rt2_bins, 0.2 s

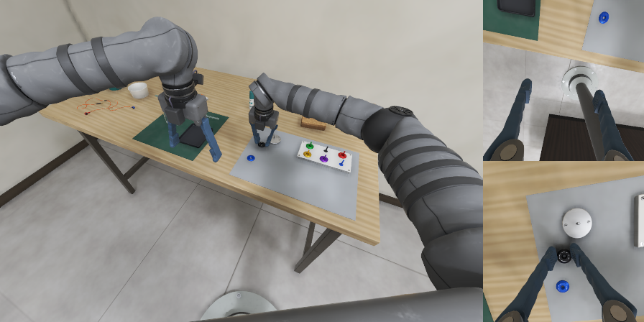R 671 -153 28, 16 -9 -98, -48 -88 0, 27. L 485 84 190, 0 0 -100, -48 -88 0, 124. Camera 98 -8 562, 66 -7 -75, -10 -100 0

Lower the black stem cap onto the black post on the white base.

0 125 115 147 128 128 128 205 128 128 128 128 128 128 0
